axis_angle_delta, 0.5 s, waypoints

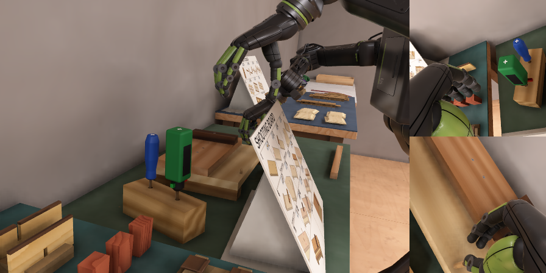R 439 -110 93, 0 0 -100, 93 36 0, 15, tips 15 32 124, 24 62 126, 7 62 125, -10 40 66, -21 39 59. L 440 396 321, 0 0 -100, -98 -20 0, 73, tips 15 -3 124, 21 -91 126, 4 -90 125, -13 -91 122, -27 -93 108. Base. Camera 399 1058 408, 17 -95 -26, -98 -19 7

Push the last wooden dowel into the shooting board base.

right position: -0.3 -0.2 -2.4; rotation: -0.27 0.96 0.09 0.5; gripper: 1.5; thumb: 0.0 0.0 0.0; index: 0.0 0.1 0.0; middle: 0.0 0.0 0.0; ring: 0.0 0.0 -0.1; little: 0.0 0.0 0.0
left position: -0.1 0.0 0.1; rotation: 0.30 -0.95 0.10 0.1; gripper: 7.3; thumb: 0.0 0.0 0.0; index: 0.0 0.0 0.0; ring: 0.0 0.0 0.0; little: 0.0 0.0 0.0
base: 0.0 0.0 0.0
